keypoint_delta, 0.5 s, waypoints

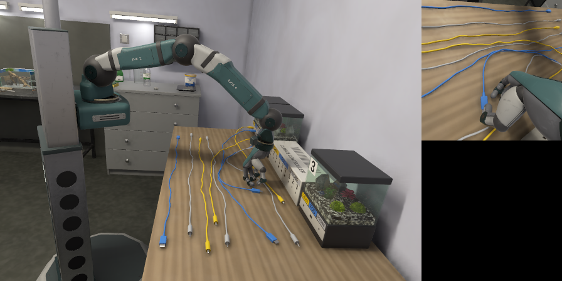R 196 474 838, 24 84 -48, -49 53 69, 10, tips 19 29 108, 18 63 109, 7 45 62. Base. Camera 491, 3 35 94, 100 -8 0

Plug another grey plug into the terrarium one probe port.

R492470532492489482497497492t499496500i499504500m500498511 B500500500
